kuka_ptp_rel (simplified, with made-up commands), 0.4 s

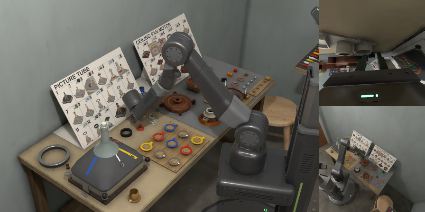R joints 7 52 95 -60 63 -37, 514 -264 10, -23 -75 -63, 96 -29 0, 32. Torso joints 333. Base. Camera 152 1361 1198, 16 -80 -58, -98 -20 0

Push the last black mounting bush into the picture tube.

PTP_REL {A1 2.89, A2 -4.51, A3 -2.10, A4 12.44, A5 -5.68, A6 -11.49}
